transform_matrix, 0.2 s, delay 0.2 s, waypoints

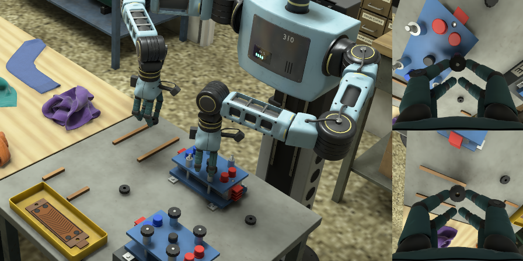R 437 -187 144, 0 0 -100, 92 39 0, 23, tips 19 -20 131, 19 20 131, -19 9 128, -19 -9 128. L 444 47 110, 0 1 -100, 78 62 0, 23, tips 19 20 131, 19 -20 131, -19 -9 127, -19 8 127. Base. Camera 1441 820 1125, -63 -52 -58, -68 73 9
right matrix: -0.393 0.920 0.001 0.437 0.920 0.393 0.003 -0.187 0.002 0.002 -1.000 0.144; gripper: 0.023; thumb: 0.019 -0.020 0.131; index: 0.019 0.020 0.131; middle: -0.019 0.009 0.128; ring: -0.019 -0.009 0.128
left matrix: -0.621 0.784 -0.002 0.444 0.784 0.621 0.006 0.047 0.006 0.002 -1.000 0.110; gripper: 0.023; thumb: 0.019 0.020 0.131; index: 0.019 -0.020 0.131; middle: -0.019 -0.009 0.127; ring: -0.019 0.008 0.127
base: 0.000 0.000 0.000

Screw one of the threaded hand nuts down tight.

right matrix: -0.393 0.920 0.001 0.437 0.920 0.393 0.003 -0.187 0.002 0.002 -1.000 0.145; gripper: 0.007; thumb: 0.019 -0.014 0.130; index: 0.019 0.011 0.129; middle: -0.019 0.013 0.129; ring: -0.019 -0.013 0.129
left matrix: -0.029 1.000 0.001 0.432 1.000 0.029 0.007 0.043 0.007 0.001 -1.000 0.110; gripper: 0.007; thumb: 0.019 0.012 0.129; index: 0.019 -0.007 0.127; ring: -0.019 0.009 0.128
base: 0.000 0.001 0.000
